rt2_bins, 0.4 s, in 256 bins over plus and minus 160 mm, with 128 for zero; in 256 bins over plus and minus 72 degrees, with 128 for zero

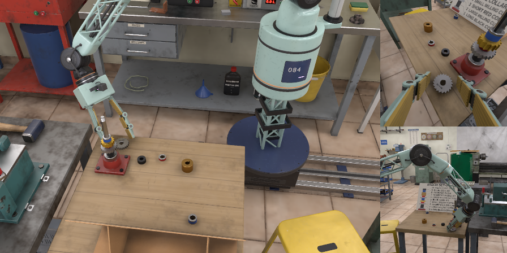R 419 -823 31, 54 36 -76, 55 -83 0, 78. Base. Camera 1429 -724 994, -73 13 -68, 17 99 0

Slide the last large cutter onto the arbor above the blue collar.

0 128 128 128 128 128 128 200 128 128 128
